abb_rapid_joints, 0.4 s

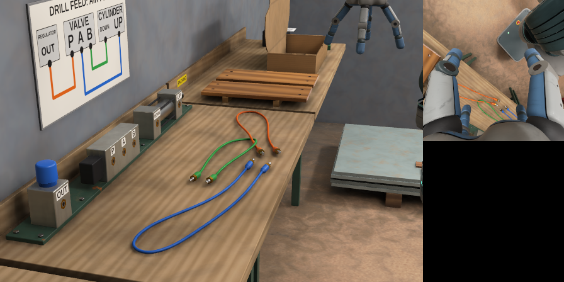R joints 58 -55 -23 103 0 100 -94, 354 -153 1126, 0 0 -100, 0 100 0, 160, tips 0 -93 158, 93 0 158, 0 93 158, -93 0 158. Torso joints 534. Base. Camera 234 1490 1445, 30 -89 -35, -95 -31 -1
MoveAbsJ [58.0,-54.6,-22.9,102.8,0.2,100.0,-93.5], vmax, fine, tool0;
g_MoveTo 160.4;
Set_thumb [0.0,-93.3,157.6];
Set_index [93.1,0.0,157.6];
Set_middle [0.0,93.1,157.6];
Set_ring [-93.1,0.0,157.6];
Set_torso [534.4];
Set_base [0.0,0.0,0.0];

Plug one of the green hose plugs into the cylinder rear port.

MoveAbsJ [57.9,-54.5,-22.7,102.7,0.0,100.0,-93.3], vmax, fine, tool0;
Set_base [0.3,0.0,12.9];
